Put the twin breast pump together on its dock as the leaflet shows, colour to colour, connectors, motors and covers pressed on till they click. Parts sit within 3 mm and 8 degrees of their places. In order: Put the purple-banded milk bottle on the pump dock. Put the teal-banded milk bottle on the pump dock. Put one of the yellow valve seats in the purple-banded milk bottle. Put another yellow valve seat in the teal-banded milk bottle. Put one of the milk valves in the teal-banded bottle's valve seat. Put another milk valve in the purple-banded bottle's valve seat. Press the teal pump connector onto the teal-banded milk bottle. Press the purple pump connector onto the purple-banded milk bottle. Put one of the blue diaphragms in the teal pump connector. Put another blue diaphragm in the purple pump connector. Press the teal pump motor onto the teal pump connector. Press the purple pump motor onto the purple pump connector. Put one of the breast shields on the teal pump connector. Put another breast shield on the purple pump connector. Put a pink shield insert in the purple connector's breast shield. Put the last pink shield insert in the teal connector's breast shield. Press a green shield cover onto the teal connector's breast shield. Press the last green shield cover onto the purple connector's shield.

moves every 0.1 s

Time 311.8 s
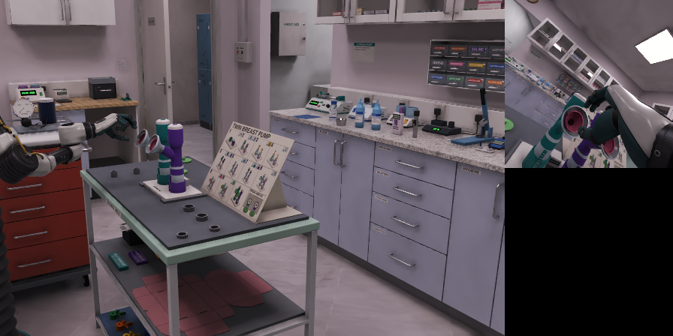C515 R379590719573554541546416529039t515520624i524574625m506574625r490540566l479539559e318595615

R482486490
R486489493
R492493497
hold
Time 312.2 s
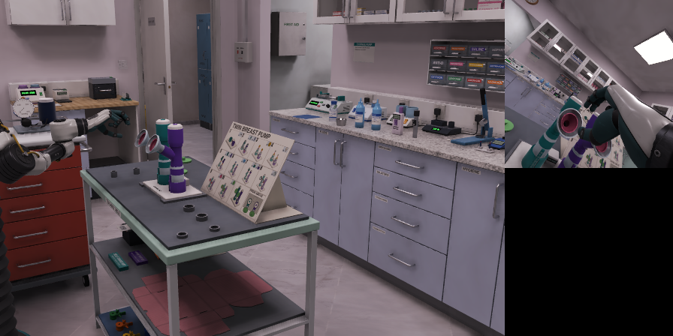C515 R374587716573554541546416529040t515519624i524574625m506574625r490540566l479539559e318593611

R499499501
hold
hold
B502499501
B510498506
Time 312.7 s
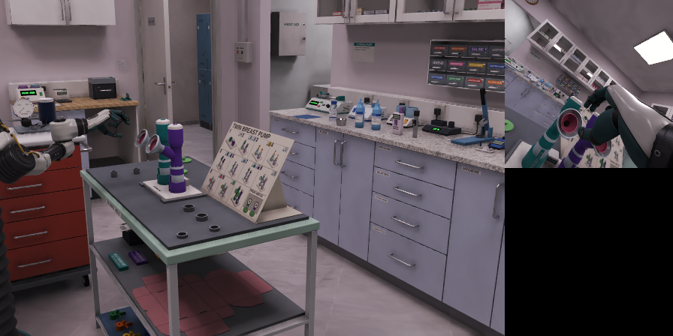C515 R374587717573554541546416529040t515519624i524574625m506574625r490540566l479539559e318593611

B520496512
B531493518
B540491523
B546490528
